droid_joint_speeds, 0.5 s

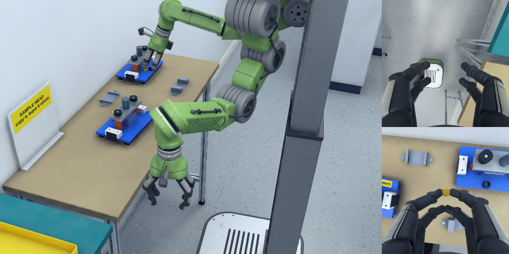R joints 1 -47 96 53 31 -99 118, 495 -202 994, 34 2 -94, 3 -100 -1, 10, tips 18 -11 147, 18 15 146, -18 4 144, -18 -7 144. L joints 65 -30 68 77 117 152 -125, 219 501 989, 0 0 -100, 100 6 0, 60, tips 18 38 147, 18 -38 147, -18 -38 147, -18 38 147. Torso joints 816. Base. Camera -25 1353 1836, 18 -80 -57, -97 -23 2

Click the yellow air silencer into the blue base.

[0.00, 0.00, 0.00, 0.00, 0.00, 0.00, 0.00, 1.00, 0.000, 0.000, 0.000, 0.000, 0.000, 0.000, 0.000, 0.000, 0.000, 0.000, 0.000, 0.000, 0.00, 0.00, 0.00, 0.00, 0.00, 0.00, 0.00, 0.52, 0.000, 0.000, 0.000, 0.000, 0.000, 0.000, 0.000, 0.000, 0.000, 0.000, 0.000, 0.000, 0.000, -0.070, -0.068, 0.001]
